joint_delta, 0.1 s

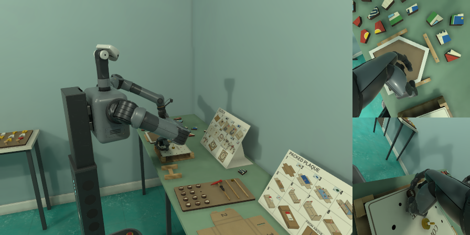R joints 56 27 -74 94 88 -53 -48, 426 117 39, -1 4 -100, -40 91 4, 10, tips 16 28 107, 25 64 109, 6 45 63, -14 43 56. L joints 71 77 -93 90 102 -53 111, 601 355 108, 8 -70 -71, -8 -71 70, 14, tips 17 -25 107, 26 -68 109, 6 -44 74, -13 -40 67. Torso joints 705. Base. Camera -291 -1381 830, 46 83 -32, 87 -49 -2

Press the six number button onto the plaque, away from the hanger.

R499500501500501499499501t500499500i500501500m500500500r500500500 L500500500500500499500499t500500500i500501500m500500500r500500500 B500500500
